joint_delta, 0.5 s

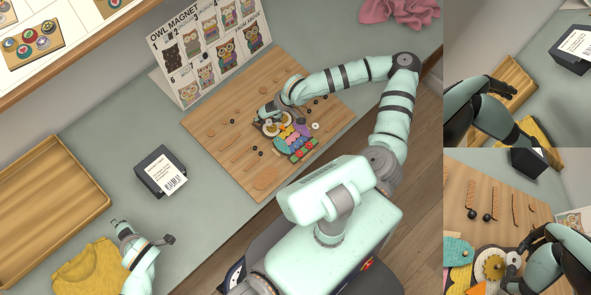R joints 73 84 -74 125 93 -54 26, 437 -226 53, -10 -14 -99, 63 76 -17, 10, tips 15 23 91, 15 55 91, 5 37 56. L joints -7 96 31 137 100 -83 76, 400 334 191, -1 0 -100, -100 0 1, 81, tips 13 10 103, 18 -89 104, 3 -90 105. Torso joints 191. Base. Camera 76 344 1431, 27 -27 -93, -67 -74 2

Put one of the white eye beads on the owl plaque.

R488511496517491504503490t500503499i500498499m500500500 B500500500
